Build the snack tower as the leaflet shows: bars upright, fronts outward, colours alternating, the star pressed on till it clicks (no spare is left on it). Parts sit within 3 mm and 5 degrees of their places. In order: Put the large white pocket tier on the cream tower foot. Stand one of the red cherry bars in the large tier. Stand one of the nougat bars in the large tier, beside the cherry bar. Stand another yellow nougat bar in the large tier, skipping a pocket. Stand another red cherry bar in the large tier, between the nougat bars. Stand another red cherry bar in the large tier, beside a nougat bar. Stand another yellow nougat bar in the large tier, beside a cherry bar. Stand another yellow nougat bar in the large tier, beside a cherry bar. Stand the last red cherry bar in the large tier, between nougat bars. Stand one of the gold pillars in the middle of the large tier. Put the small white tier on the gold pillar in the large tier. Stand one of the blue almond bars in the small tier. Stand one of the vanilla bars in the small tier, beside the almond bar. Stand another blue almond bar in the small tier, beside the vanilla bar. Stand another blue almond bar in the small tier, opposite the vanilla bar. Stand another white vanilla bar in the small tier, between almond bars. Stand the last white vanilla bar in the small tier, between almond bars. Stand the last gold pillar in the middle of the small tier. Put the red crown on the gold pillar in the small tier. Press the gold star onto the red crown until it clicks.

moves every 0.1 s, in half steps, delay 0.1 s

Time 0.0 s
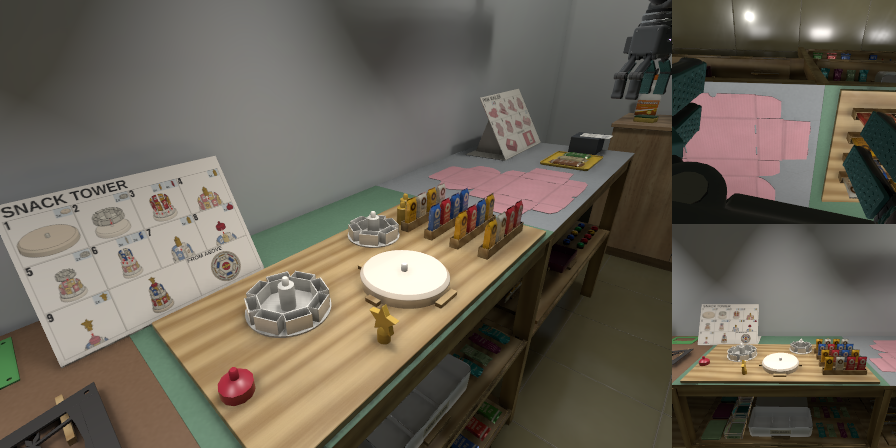C524 R680528472500600500411500454112e789427448

hold
B501500503
B502500510
B503500520
R496500500 B506500530
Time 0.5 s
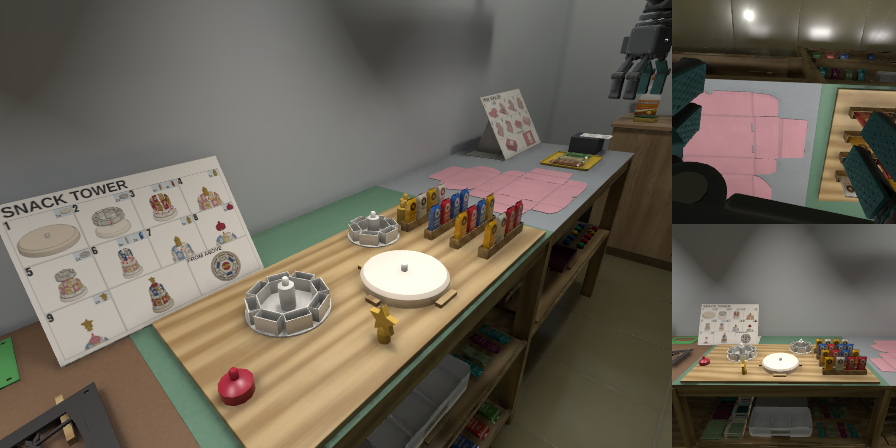C524 R677528472500600500412500452112e787427449

B508500540
B509500549
R497500499 B510501556
B512501563
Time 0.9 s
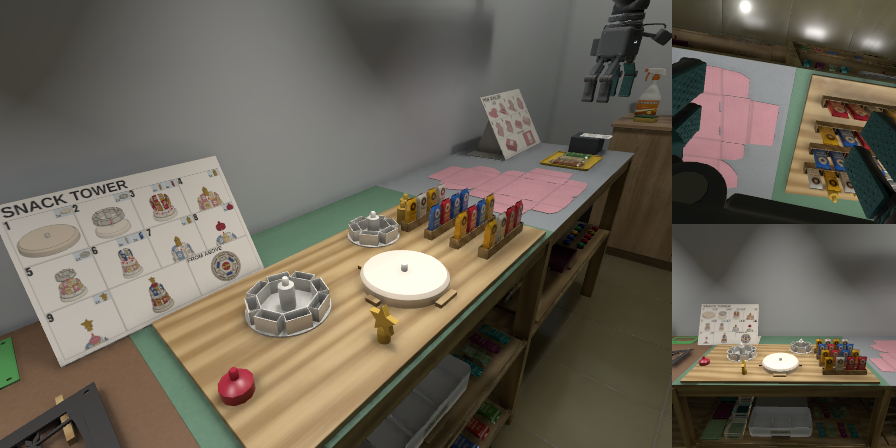C524 R655529468500600500419500441112e770427459

R497500497 B513501568
B514501573
B515501576
B515501578
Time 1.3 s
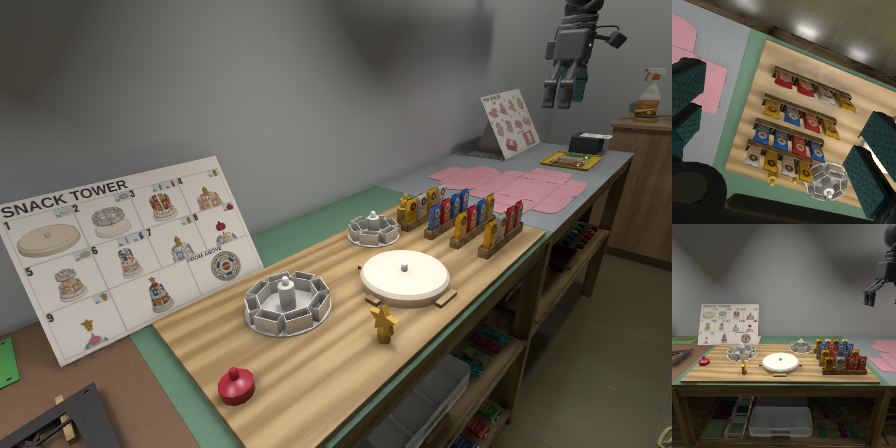C524 R622529456500600500434500425112e737427471

B515501578
B515501577
B515501576
B514501572
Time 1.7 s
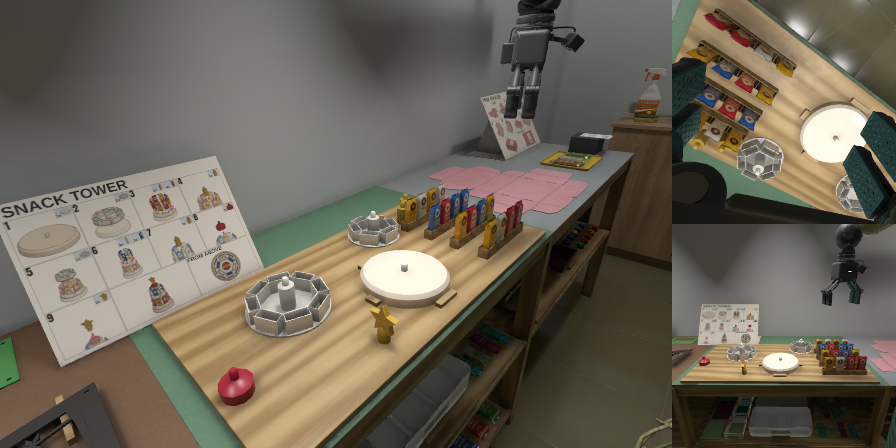C524 R590529434500600500453500412112e698427477

B513501567
B512501560
B510501553
B508501545
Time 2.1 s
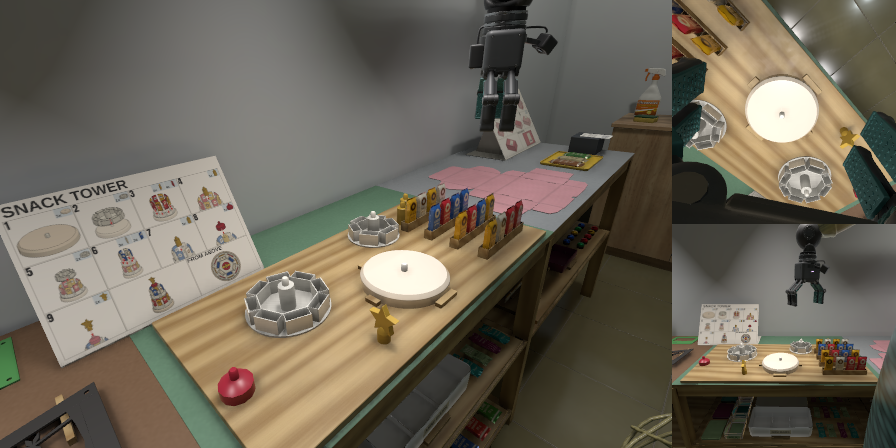C524 R567529411500600500472500404112e663427474

R502498501 B507500537
B506500527
R501500503 B504500518
R503500504
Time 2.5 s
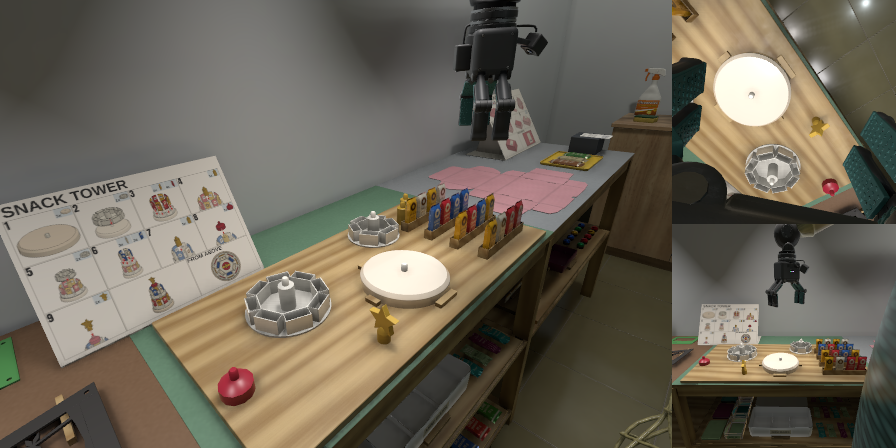C524 R557528397500600500482500402112e644427469

hold
hold
hold
hold
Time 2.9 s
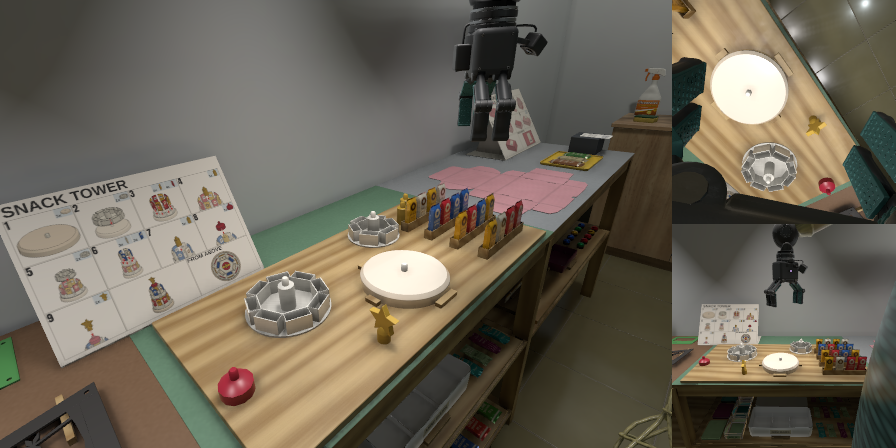C524 R557528397500600500483500402112e643427469

E494500
E474500
E443499
E409499
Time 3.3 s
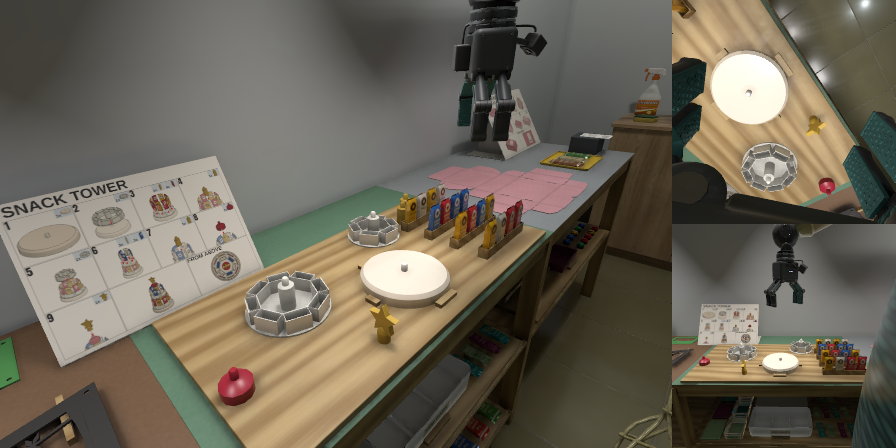C524 R557528397500600500482500402112e643427469

E382498
E365498
E362498
E372498
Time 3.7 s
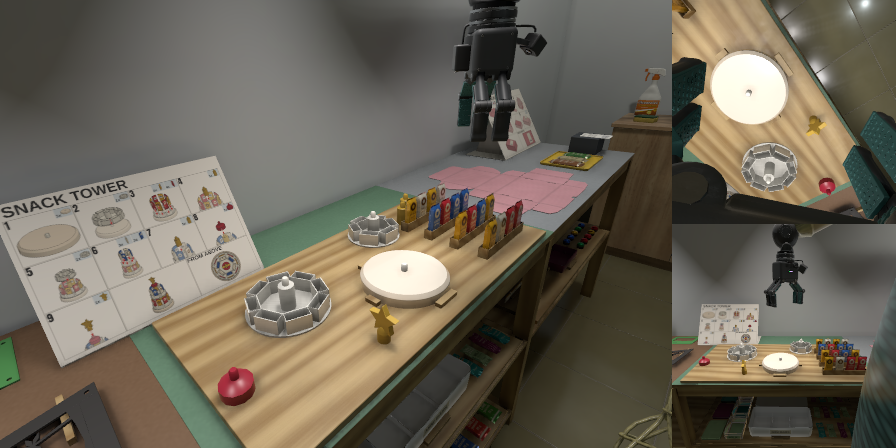C524 R557528397500600500482500402112e643427469

E396498
E429499
hold
hold
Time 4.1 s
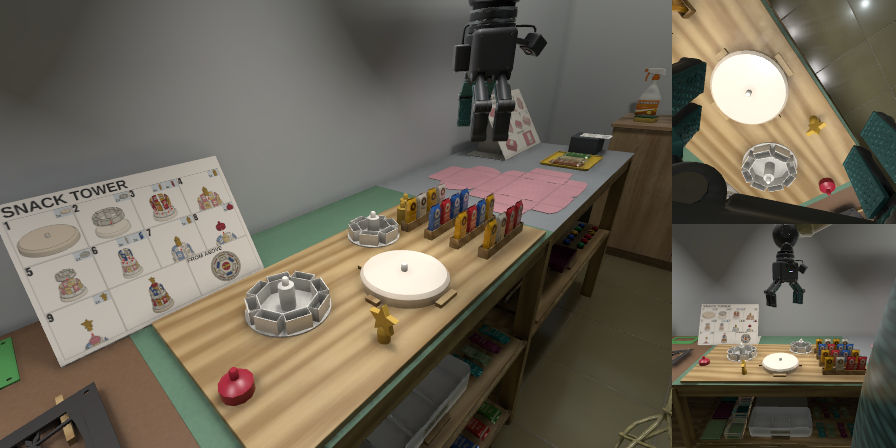C524 R557528397500600500482500402112e643427469

hold
hold
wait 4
R496500498500498500500
R489500498500496500500
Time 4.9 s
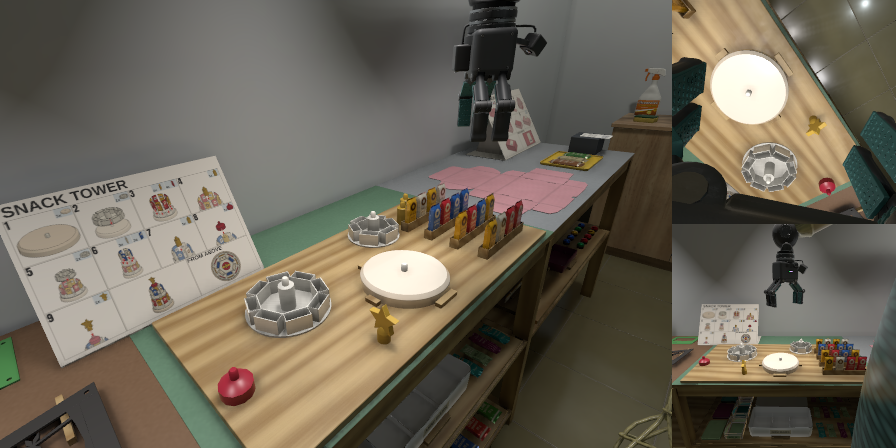C524 R557529397500600500482500402112e643427469

R480502499501494502500
R474502498501490502500
R467502498501486502500e473514499
R459504496501484502500e467520500
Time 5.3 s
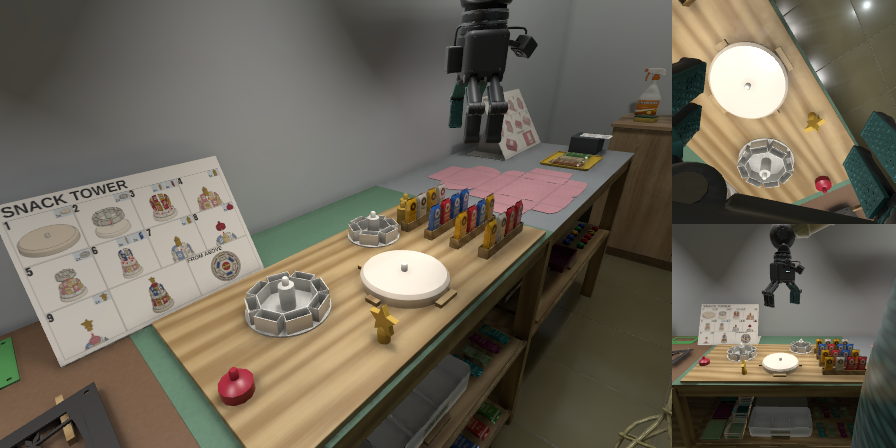C524 R553529397500600500487500401112e640428468

R452508496501482502500e462520497
R448510494501480502500e458522494
R442512493501478502500e455524494
R438514493502476503500e451528492
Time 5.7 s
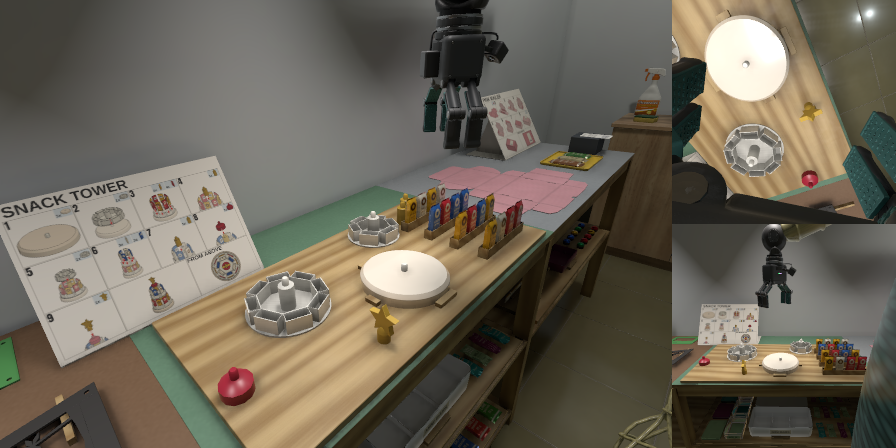C524 R543530396499600501502501400112e631433467

R433516494502474503500e450532493
R429520494501474502500e447538492
R426524494499472503500e444542492
R426528494501470504500e444544492
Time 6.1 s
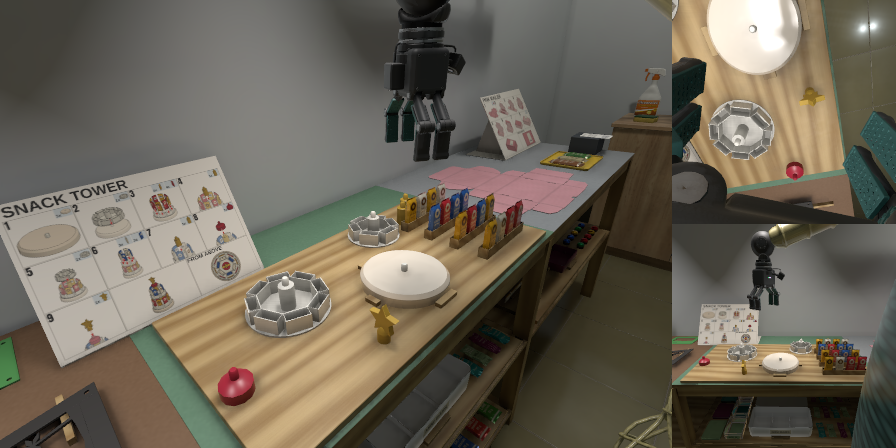C524 R528534395498600501521502402112e619440465

R426528494502470503500e443548490
R426532494502470503500e442554488
R425538495501470502500e443556487
R427542495501472502500e446558488
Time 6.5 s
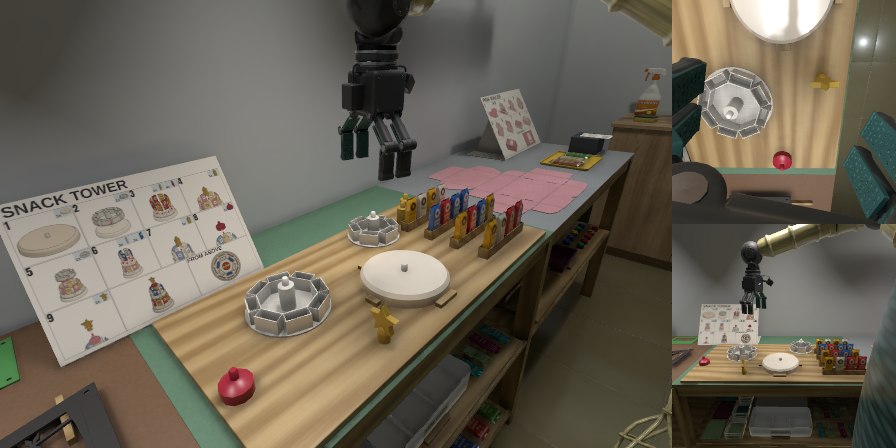C524 R512540393496600502543503410112e606451462

R430544496501472502500e449562488
R434546498501472502500e451562487
R437550499501472502500e453564488
R441552501501474502500e458564487
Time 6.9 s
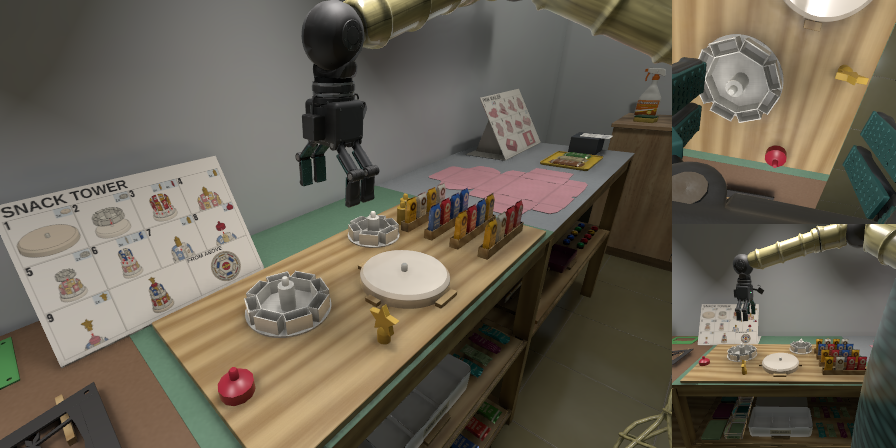C524 R496550393496600501562503422112e594465459

R446554502500474500500e461566488
R451554502500476500500e465562487
R455554504500478500500e468560488
R460554505500480500500e471560488
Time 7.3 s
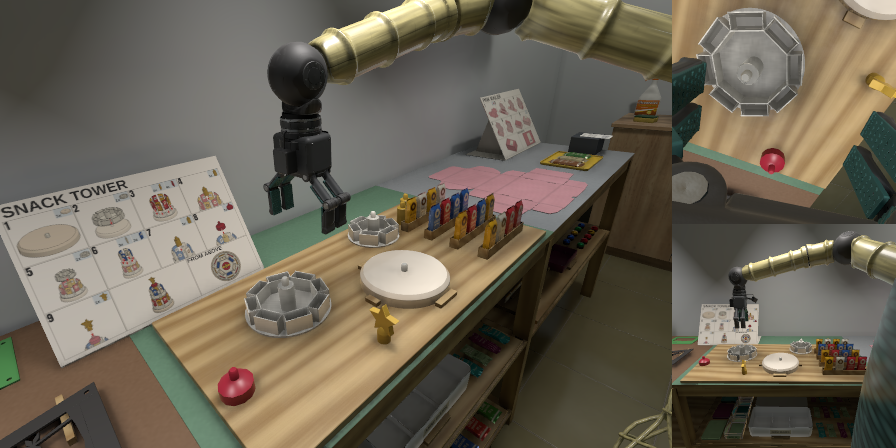C524 R483562394497600500576502435112e584479456

R466552506500482500500e476556489
R470550505500482500500e479552490
R476546507500484500500e483546492
R480540506500488500500e486540493
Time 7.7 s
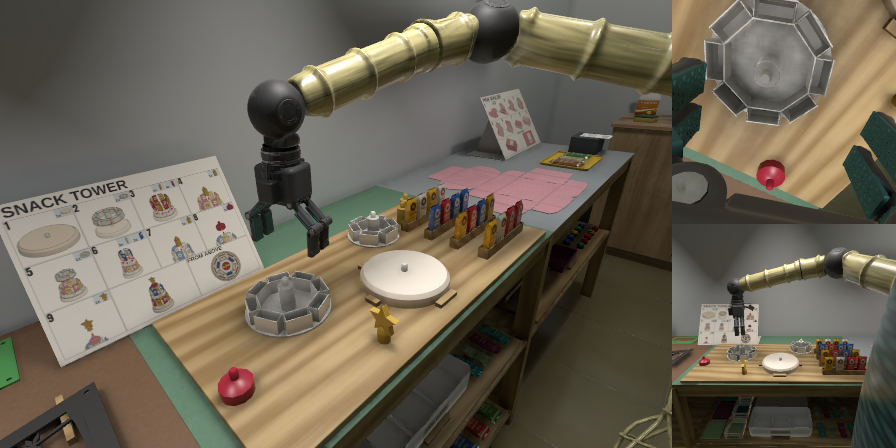C524 R475574395499600500585501448112e579492453

R484536506502490499500e488538493
R488530503502492499500
R491524504500492500500
R492516503500494500500
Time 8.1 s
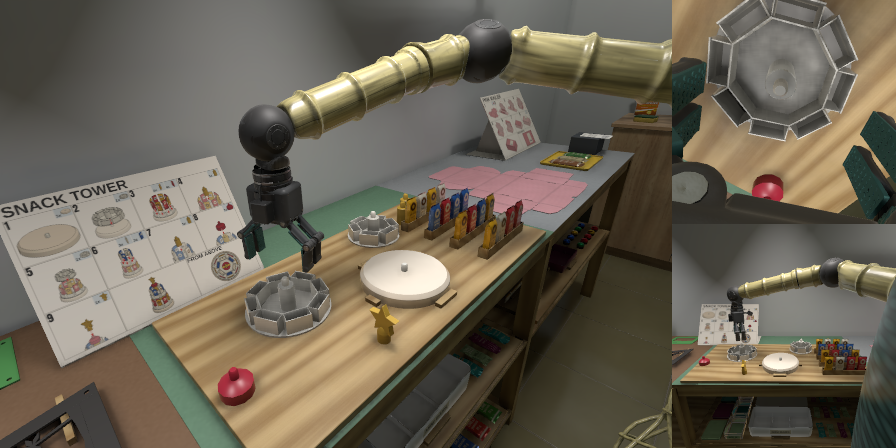C524 R471582396500600500589500455112e576500451

R497510502
hold
hold
hold
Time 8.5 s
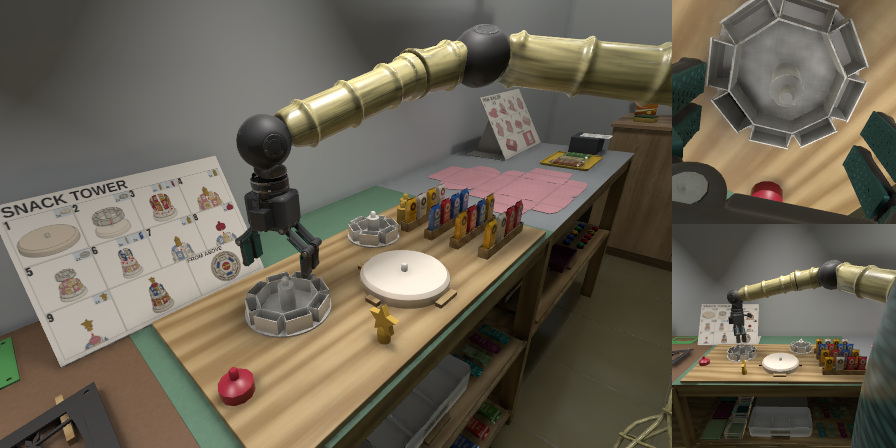C524 R470585397500600500590500457112e575502450

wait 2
R499500498
hold
R501498497
hold
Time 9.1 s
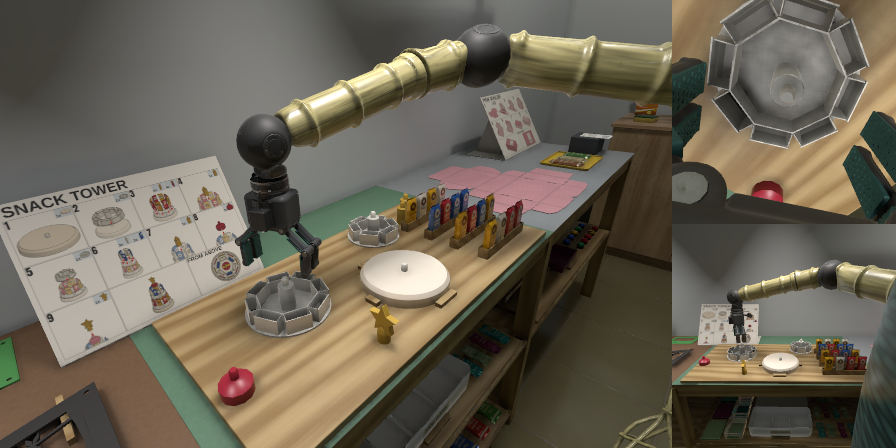C524 R470585397500600500590500457112e575502450

hold
R503516505499500498460e499518506
R506532508499500498460
R504546507499500498460
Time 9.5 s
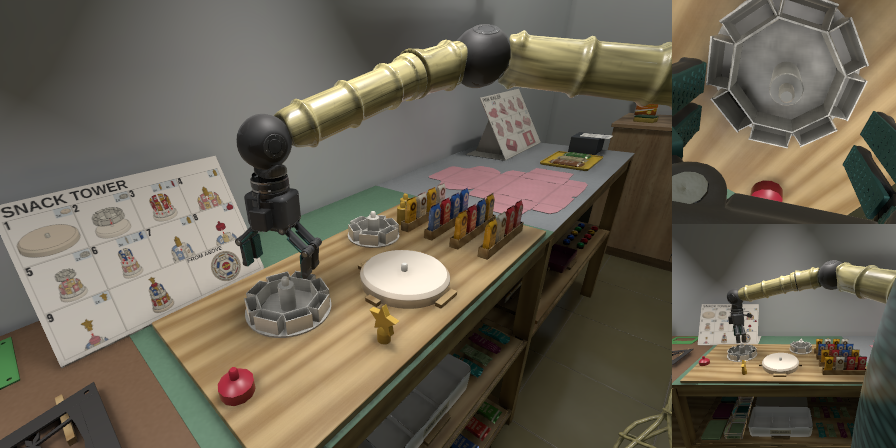C524 R471586397500600500590500457109e575503450

R503546501500500500460
R502536496500500500481
R501524497
R500512500
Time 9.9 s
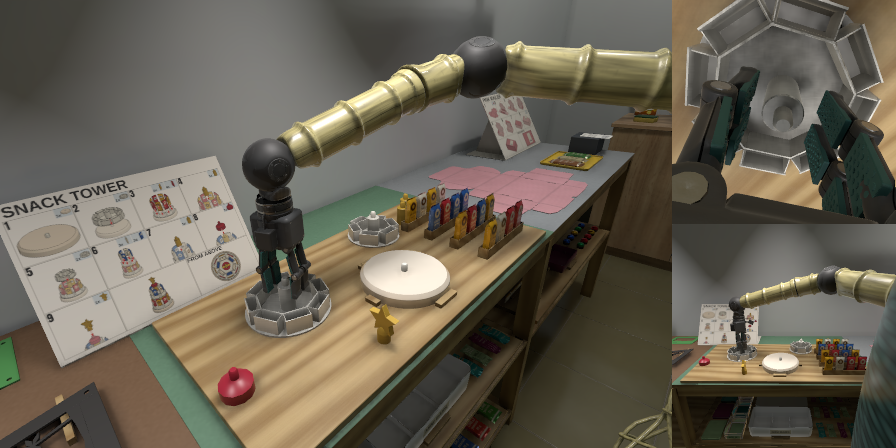C524 R471595398501600499590499457050e574508450

hold
hold
R500498500500500500466
hold
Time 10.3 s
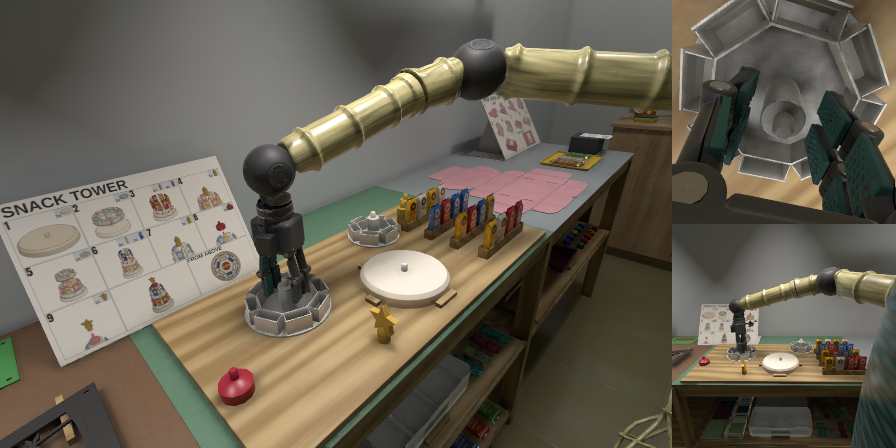C524 R471597398501600499590499457050e574508450

hold
hold
R502498499
R502484499e503496505
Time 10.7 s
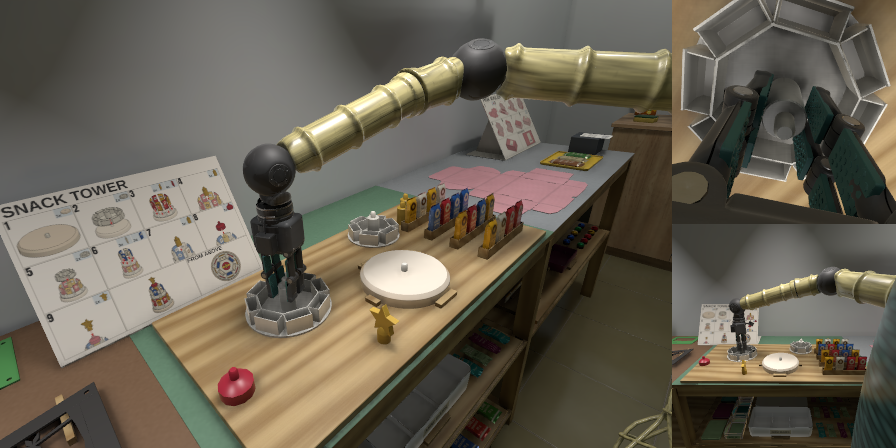C524 R471597398501600499590499457029e574508450

R503466501500498500500e506490508
R517444503501494502500e514472522
R539432508500486500500
R567444518500476500500
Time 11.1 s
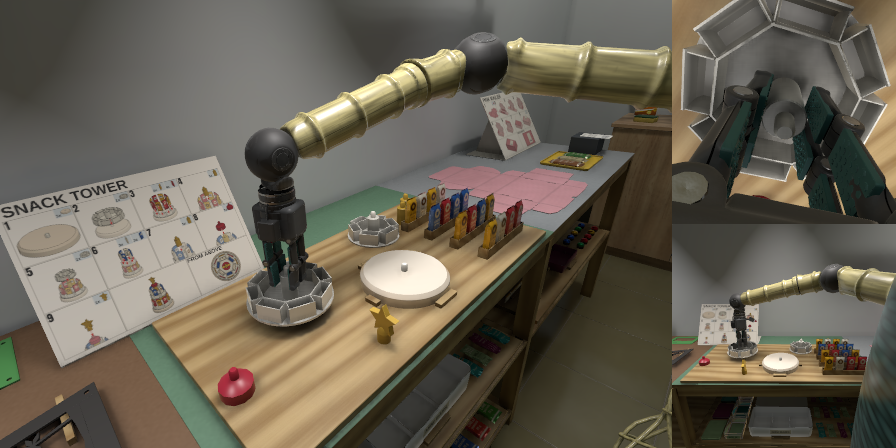C524 R474589398501600500592499461029e576505453

R591468526500470500500e553468580
R601488529499466498500
R596496525498466497500
R573498519501474497500
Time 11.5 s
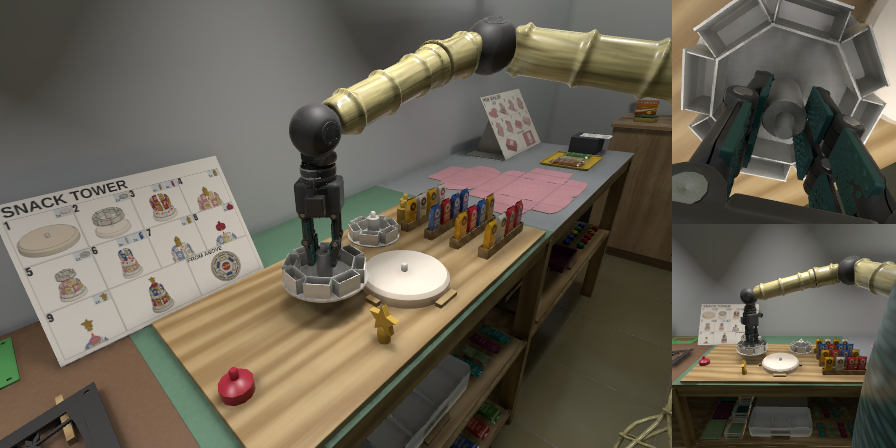C524 R493583404500600500599500483029e587497469

R545498511501486497500e527500533
R521498503499494498500
hold
hold
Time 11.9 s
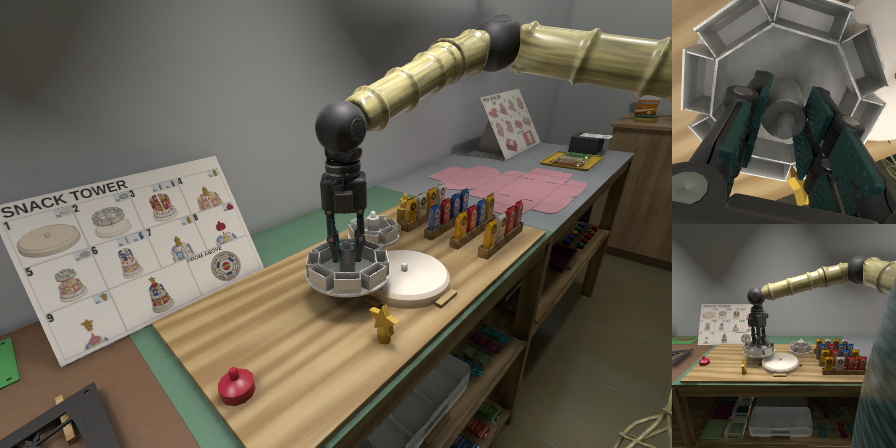C524 R502583406501600499600499493029e594496477

R500498500
R503498501
R512498504
R527498508
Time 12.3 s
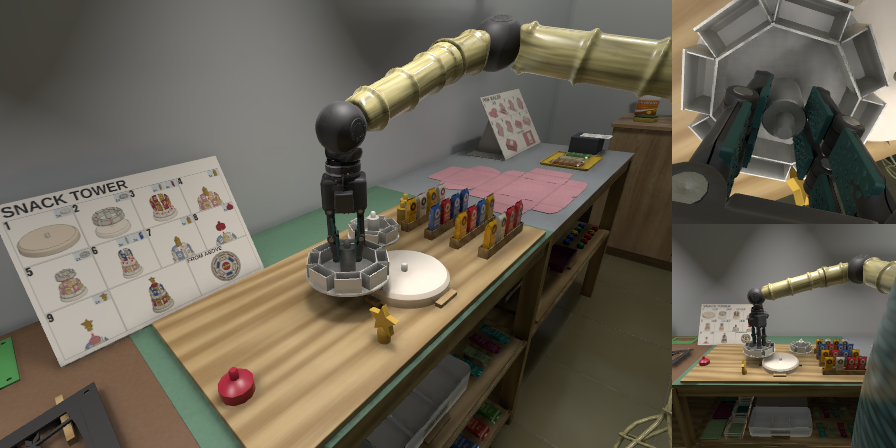C524 R502583406501600499600499493029e594496477

R552496516
R574496521e545494547
R591498526e559494557
R596498530e565494558
